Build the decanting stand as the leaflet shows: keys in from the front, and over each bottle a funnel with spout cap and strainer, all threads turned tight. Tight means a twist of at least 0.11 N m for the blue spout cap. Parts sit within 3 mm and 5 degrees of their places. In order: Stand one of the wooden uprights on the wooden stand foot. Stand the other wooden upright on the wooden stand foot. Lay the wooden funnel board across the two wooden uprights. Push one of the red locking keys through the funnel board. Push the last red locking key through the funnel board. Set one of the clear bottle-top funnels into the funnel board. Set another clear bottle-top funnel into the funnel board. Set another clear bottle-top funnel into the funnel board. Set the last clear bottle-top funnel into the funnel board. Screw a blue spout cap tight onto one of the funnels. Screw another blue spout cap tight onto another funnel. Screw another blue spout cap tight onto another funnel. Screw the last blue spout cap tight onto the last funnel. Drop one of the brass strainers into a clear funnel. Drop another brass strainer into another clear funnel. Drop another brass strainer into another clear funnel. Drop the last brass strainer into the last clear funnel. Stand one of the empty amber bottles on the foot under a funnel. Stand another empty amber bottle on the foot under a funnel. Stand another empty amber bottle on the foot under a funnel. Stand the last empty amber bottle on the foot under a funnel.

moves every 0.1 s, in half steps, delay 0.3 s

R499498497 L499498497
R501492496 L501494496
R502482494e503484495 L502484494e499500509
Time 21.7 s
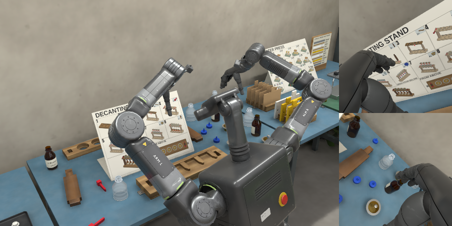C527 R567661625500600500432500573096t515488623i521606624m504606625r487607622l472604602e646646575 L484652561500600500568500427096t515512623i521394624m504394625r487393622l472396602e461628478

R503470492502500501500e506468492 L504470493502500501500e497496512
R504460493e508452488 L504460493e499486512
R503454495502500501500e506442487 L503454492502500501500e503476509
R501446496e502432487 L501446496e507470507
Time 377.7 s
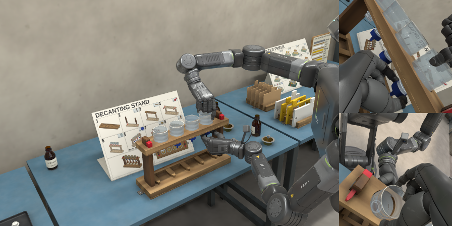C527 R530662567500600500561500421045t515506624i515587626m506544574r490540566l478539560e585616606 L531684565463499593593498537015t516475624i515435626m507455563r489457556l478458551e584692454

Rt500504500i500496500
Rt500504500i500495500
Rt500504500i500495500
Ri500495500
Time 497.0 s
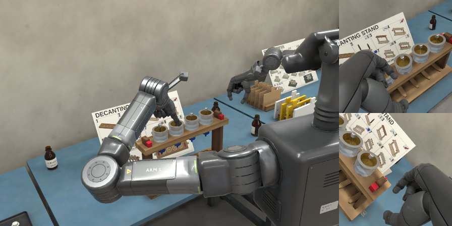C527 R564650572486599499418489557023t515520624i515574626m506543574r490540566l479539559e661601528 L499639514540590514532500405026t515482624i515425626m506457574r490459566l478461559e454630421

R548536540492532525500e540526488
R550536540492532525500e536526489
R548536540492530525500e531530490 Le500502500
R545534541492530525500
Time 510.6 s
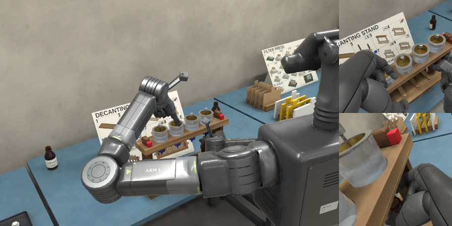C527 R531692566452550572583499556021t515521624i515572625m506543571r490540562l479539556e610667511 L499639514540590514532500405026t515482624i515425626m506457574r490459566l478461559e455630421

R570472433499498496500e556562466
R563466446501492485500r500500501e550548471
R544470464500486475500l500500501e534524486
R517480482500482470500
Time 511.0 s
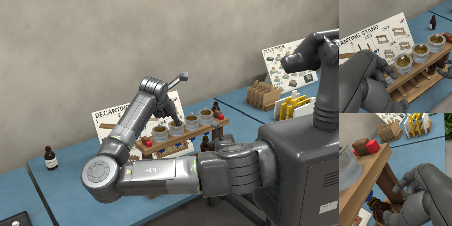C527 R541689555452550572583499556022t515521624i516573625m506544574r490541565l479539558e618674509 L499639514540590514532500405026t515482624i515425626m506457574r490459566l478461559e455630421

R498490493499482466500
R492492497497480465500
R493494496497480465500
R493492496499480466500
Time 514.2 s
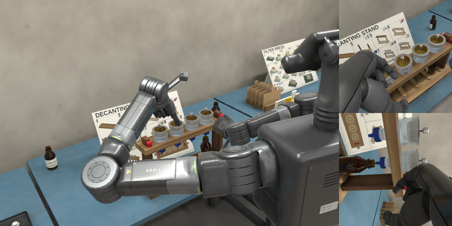C527 R550674546540564565429476567022t515521624i516573625m506544574r490540566l479539560e621639528 L499639514540590514532500405026t515482624i515425626m506457574r490459566l478461559e455630421

R508484503503484465500
R508484503503484465500
R510482501504484463500
R510482501504484463500e493462502
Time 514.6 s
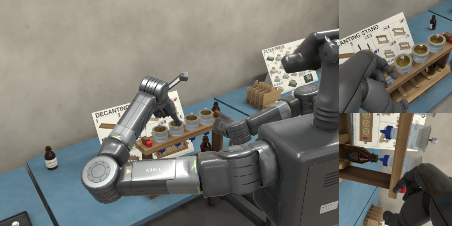C527 R552671546547551572418495557022t515521624i516573625m506544574r490540566l479539560e620633529 L499639514540590514532500405026t515482624i515425626m506457574r490459566l478461559e455630421

R509482503506484464500
R508484503506484464500
R508486501503488472500
hold
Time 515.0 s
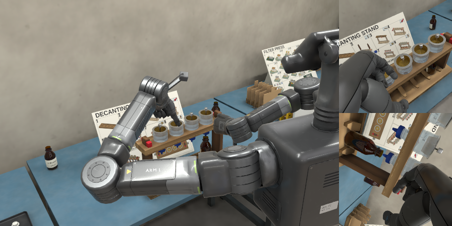C527 R553668548549536579413515547022t515521624i516573625m506544574r490540566l479539560e619626530 L499639514540590514532500405026t515482624i515425626m506457574r490459566l478461559e455630421

hold
hold
R504492501501494485500
R508484503503488472500
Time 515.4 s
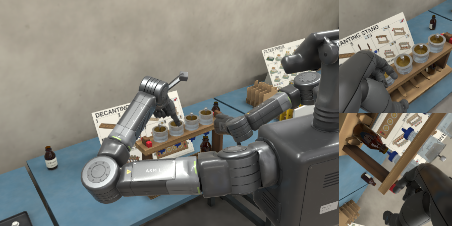C527 R554665548548526584413528541022t515521624i516573625m506544574r490540566l479539560e619621530 L499639514540590514532500405026t515482624i515425626m506457574r490459566l478461559e455630421

R508480503506484464500
R508482501504484463500
R508482503505486461500
R509482503504486463500
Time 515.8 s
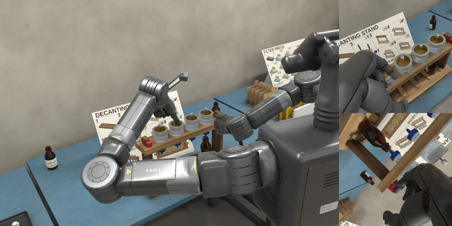C527 R555663549547519586416538537022t515521624i516573625m506544574r490540566l479539560e619619530 L499639514540590514532500405026t515482624i515425626m506457574r490459566l478461559e455630421

R508482503504486463500e496462494
R508482503504486463500
R505482504504486463500
R506482502504486463500
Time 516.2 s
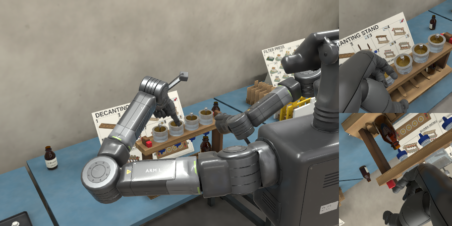C527 R556659550540504592425559530022t515521624i516573625m506544574r490540566l479539560e618613529 L499639514540590514532500405026t515482624i515425626m506457574r490459566l478461559e455630421

R506480502504486463500
R508480503504486463500
R507482504503486465500
R505482504503486465500
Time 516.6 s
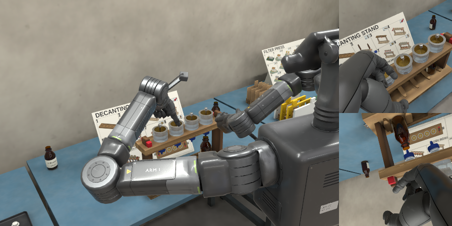C527 R556656551530491595441576526022t515521624i516573625m506544574r490540566l479539560e617606528 L499639514540590514532500405026t515482624i515425626m506457574r490459566l478461559e455630421

R506484502504486463500
R506484502504486463500
R506484502504486463500
R506484502502486463500e496470488
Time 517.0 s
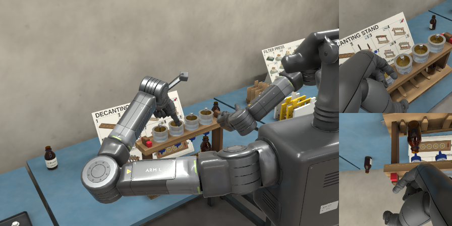C527 R556652552516482597460589523022t515521624i516573625m506544574r490540566l479539560e617601527 L499639514540590514532500405026t515482624i515425626m506457574r490459566l478461559e455630421

R504484501502488463500e491466484
R503484503504488463500e494472487
R503484503504486463500e504494499
R506484502502486463500e511500504
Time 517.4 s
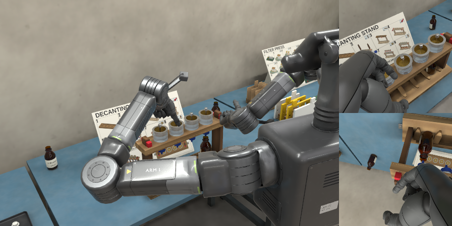C527 R556649552500477597483596522022t515521624i516573625m506544574r490540566l479539560e616595525 L499639514540590514532500405026t515482624i515425626m506457574r490459566l478461559e455630421

R508486503502488463500
R506486502502488463500
R504486501502488463500e501480492
R504486499502488463500e508496501
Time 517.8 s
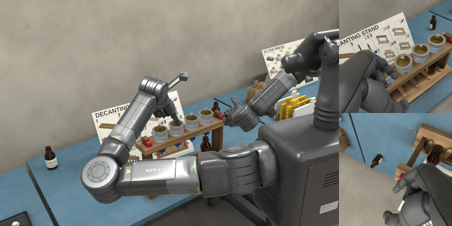C527 R556646553485477596507597524022t515521624i516573625m506544574r490540566l479539560e617592524 L499639514540590514532500405026t515482624i515425626m506457574r490459566l478461559e455630421

R506488500502488463500e508496501
R508490503502488463500e504486495
R508490503502488463500e504484495
R506490500500488462500e508496501
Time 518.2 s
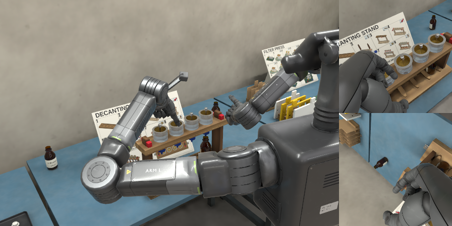C527 R555644553471481594530591528022t515521624i516573625m506544574r490540566l479539560e618589523 L499639514540590514532500405026t515482624i515425626m506457574r490459566l478461559e455630421

R506490500500488462500e510496501
R506490500500488462500e504488495
R506490500500488462500
R506490500500488462500e506488496
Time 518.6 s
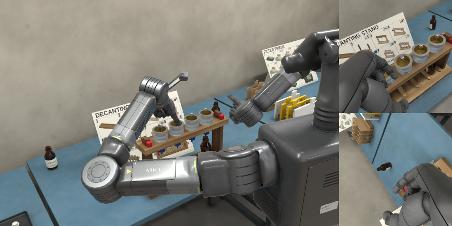C527 R556643554458490590551580532022t515521624i516573625m506544574r490540566l479539560e620587522 L499639514540590514532500405026t515482624i515425626m506457574r490459566l478461559e455630421

R508492501500488462500e510498501
R510492501500488462500e509494499
R512492502500488462500e504484493
R513492500498490461500
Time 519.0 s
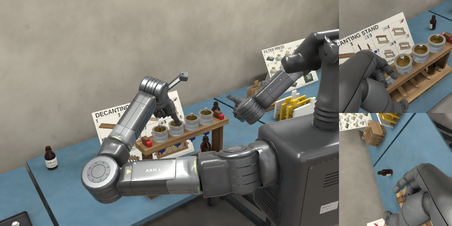C527 R556641554449503586568563538022t515521624i516573625m506544574r490540566l479539560e621584521 L499639514540590514532500405026t515482624i515425626m506457574r490459566l478461559e455630421

R511494498498490461500e504484493
R511496498498488461500e512500502
R513496498498490463500e512498502
R515496501498490463500
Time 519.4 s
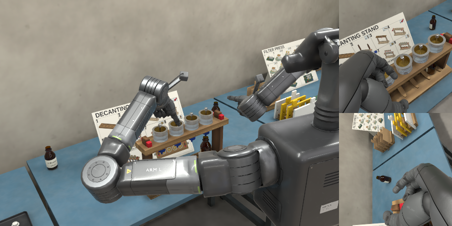C527 R558641554445518582579543543022t515521624i516573625m506544574r490540566l479539560e623581521 L499639514540590514532500405026t515482624i515425626m506457574r490459566l478461559e455630421

R515494501498490461500
R513496498497490461500
R513494498497490461500
R511496498497490465500
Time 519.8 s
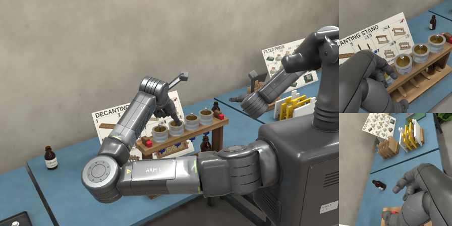C527 R560641554446534577584521550022t515521624i516573625m506544574r490540566l479539560e625580520 L499639514540590514532500405026t515482624i515425626m506457574r490459566l478461559e455630421

R509496499499494478500
hold
hold
R503498499500500500500
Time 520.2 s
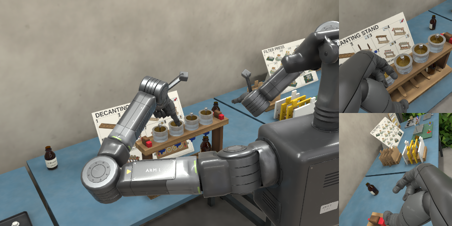C527 R562641554452549573583500555022t515521624i516573625m506544574r490540566l479539560e625575517 L499639514540590514532500405026t515482624i515425626m506457574r490459566l478461559e455630421

hold
B501500501
B507501507
B519503518
B533506530
R494504511 B545509541
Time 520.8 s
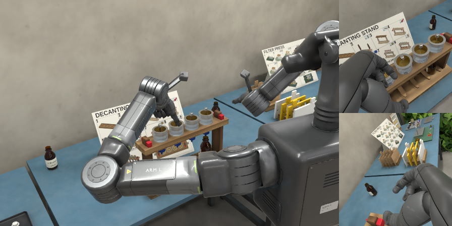C527 R563641554452550572583499556022t515521624i516573625m506544574r490540566l479539560e625575517 L499639514540590514532500405026t515482624i515425626m506457574r490459566l478461559e454630421

B552511547
B555511550
B552511548
B546510543
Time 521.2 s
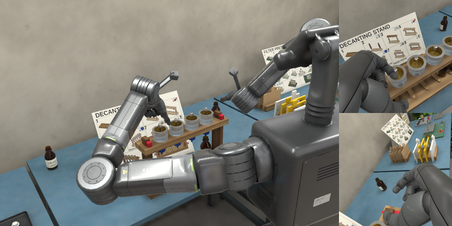C527 R548641561447549569578499562022t515521624i516573625m506544574r490540566l479539560e611575530 L487638516539591517540501408026t515482624i515425626m506457574r490459566l478461559e450630421

B535507533
B522504521
hold
hold
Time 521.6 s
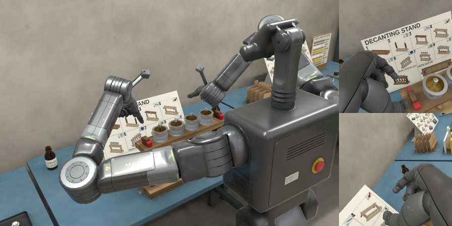C527 R516642574438550560569499572022t515521624i516573625m506544574r490540566l479539560e585575550 L462639522537590522552500415026t515482624i515425626m506457574r490459566l478461559e440630420

hold
hold
hold
hold
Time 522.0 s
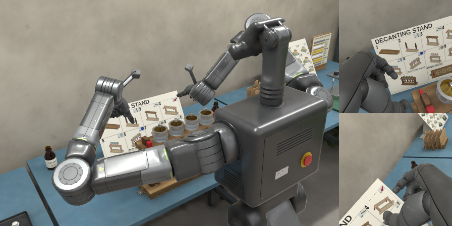C527 R509641575436550558566499575022t515521624i516573625m506544574r490540566l479539560e578574555 L457639521536590524555500417026t515482624i515425626m506457574r490459566l478461559e438629419

hold
hold
hold
hold
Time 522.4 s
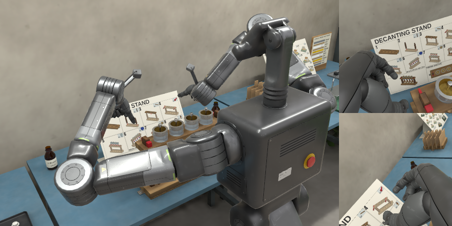C527 R509641575436550558566499575022t515521624i516573625m506544574r490540566l479539560e578575555 L457639521536590524555500417026t515482624i515425626m506457574r490459566l478461559e438630420

R505500503t500499500i500501500
R516510520500498500500t500498500i500502500
R528522540500496500500
R543534562500494500500e556536549
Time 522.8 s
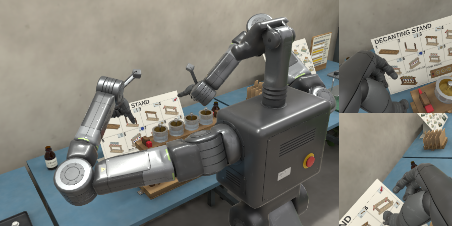C527 R509641575436550558566499575022t515521624i516573625m506544574r490540566l479539560e578575555 L457639521536590524555500417026t515482624i515425626m506457574r490459566l478461559e438630420

R553542576500494500500e571544556
R561546586499494502500e576540548
R561546586499492502500
R559548585500492500500
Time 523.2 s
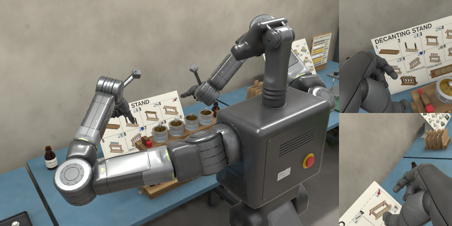C527 R513645583434550556564499576025t515519624i516574625m506544574r490540566l479539560e585578560 L457639521536590524555500417026t515482624i515425626m506457574r490459566l478461559e438630420

R557548584500492500500
R561548586500492500500
R562548587500494500500e581548522
R561548586500494500500e581558520
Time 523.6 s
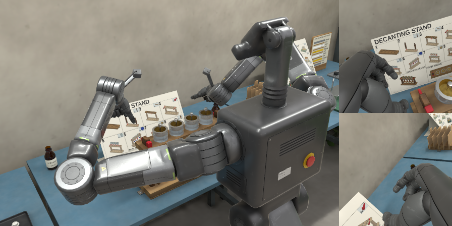C527 R525656600431550553560499580025t515519624i516575625m506544574r490540566l479539560e600585569 L457639521536590524555500417026t515482624i515425626m506457574r490459566l478461559e438630419

R561548586500492500500e579562514
R561548586500492500500e574560508
R561546586500494500500e560552504
R559546585499494502500e542546501
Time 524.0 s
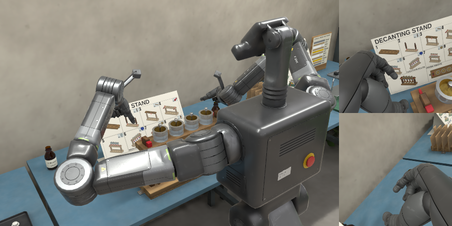C527 R536666618429550549556499583025t515519624i516575625m506544574r490540566l479539560e615595573 L457639521536590524555500417026t515482624i515425626m506457574r490459566l478461559e438630419

R556544585499492502500e531540501
R558548586500492500500e521540502
R556544585502492501500
R556546582500494500500
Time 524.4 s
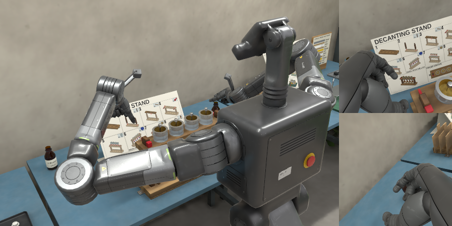C527 R548676636426550545552500586025t515519624i516575625m506544574r490540566l479539560e628606574 L457639521535590524555500417026t515482624i515425626m506457574r490459566l478461559e438630419

R550538576499494502500
R540530560
R527520542502498501500
R512508522
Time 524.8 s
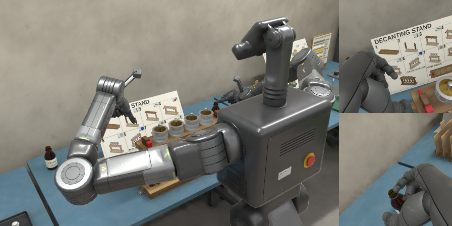C527 R560687654424550540547500589025t515519624i516575625m506544574r490540566l479539560e631615575 L457639521535591524555500417026t515482624i515425626m506457574r490459566l478461559e438630419

R503500507500500500500
hold
hold
hold
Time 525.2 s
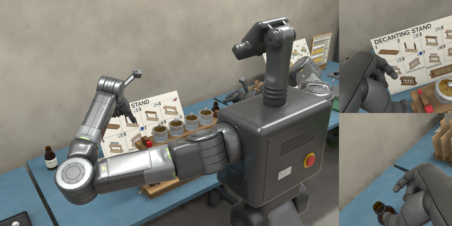C527 R566692664422550538544500590025t515519624i516575625m506544574r490540566l479539560e631623575 L457639521535591523555500417026t515482624i515425626m506457574r490459566l478461559e438630419

hold
hold
R499496497
hold
hold
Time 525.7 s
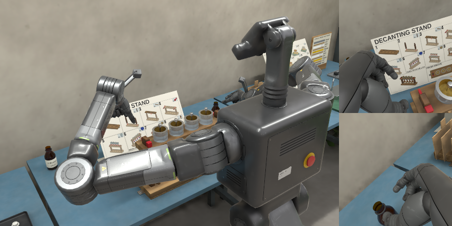C527 R566692664423550538544500590025t515519624i516575625m506544574r490540566l479539560e631622575 L457639521535590523555500417026t515482624i515425626m506457574r490459566l478461559e438630419

hold
R487506506
R471516512
R460522517
R459522518502500501500
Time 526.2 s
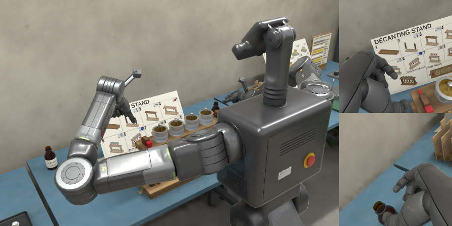C527 R566692664423550538544500590025t515519624i516575625m506544574r490540566l479539560e631622575 L457639521535590523555500417026t515482624i515425626m506457574r490459566l478461559e438630419

R466520516
R473516511
R487506506500500500500
hold
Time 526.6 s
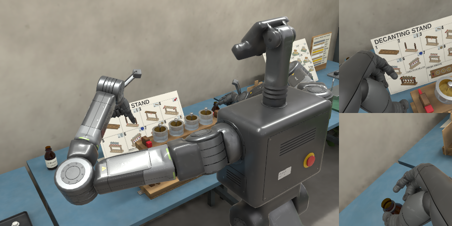C527 R557697667422550538544500590025t515519624i516575625m506544574r490540566l479539560e622627577 L457639521535591523555500417026t515482624i515425626m506457574r490459566l478461559e438630419

hold
hold
hold
hold
Rt500505500i500495500
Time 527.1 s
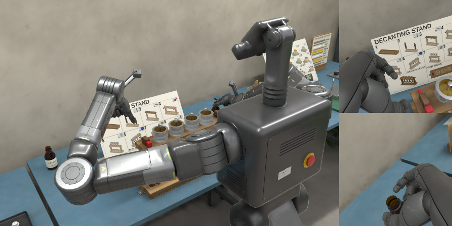C527 R555699669422550538544500590025t515519624i516575625m506544574r490540566l479539560e618631577 L457639521535590524555500417026t515482624i515425626m506457574r490459566l478461559e438629419

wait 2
Rt500504500i499495500
Ri499495500
Rt500503500i500495500
Rt499503500i500494500
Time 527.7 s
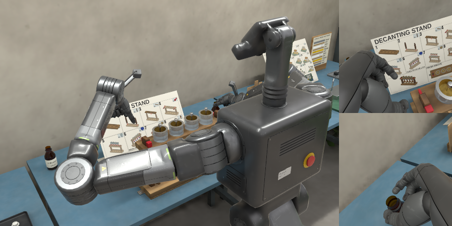C527 R555699669422550538544500590019t515523624i516570625m506544574r490540566l479539560e618631577 L457639521535590524555500417026t515482624i515425626m506457574r490459566l478461559e438629419

Rt499503500i500494500
Rt500504500i500494500
Rt500499500i500498499
Rt501507498i502491497m500500499r500500499l500500499
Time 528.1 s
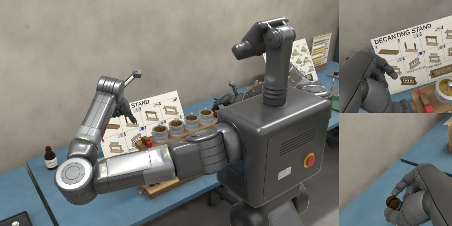C527 R555699669422550538544500590012t515527624i515565626m506544574r490540566l479539560e618631577 L457639521535590524555500417026t515482624i515425626m506457574r490459566l478461559e438629419

R501498498t502516495i503484494m500500497r500500497l501500497
Rt502523493i503480492
Rt502521493m500500497r500500497l501501497
R501484498m500500497r500500497l501500498
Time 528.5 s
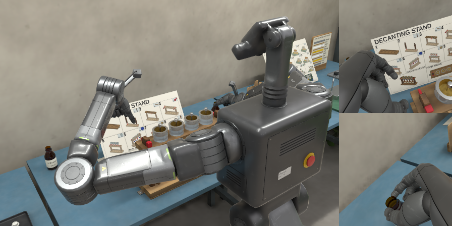C527 R555699669422550538544500590010t515527624i516561625m506544574r490540566l478539559e618631577 L457639521535590524555500417026t515482624i515425626m506457574r490459566l478461559e438629419

R501462498m500500497l500500498
R494442487495494504500m500500497r500500497l500500498
R480440465489484509500
R469448449484478513500m500500497r500501497l500501498
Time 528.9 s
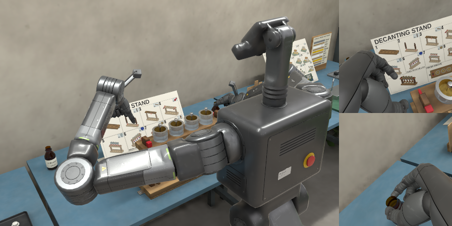C527 R555698669422550538544500590008t515529624i515560625m506544570r490540562l479540556e618630577 L457639521536590523555500417026t515482624i515425626m506457574r490459566l478461559e438630419

R463458440483474515500
R460462437482472517500m500500497r500501498l500501498
R459466435479472517500
R463460432480472516500m500501497r500501499l500501499
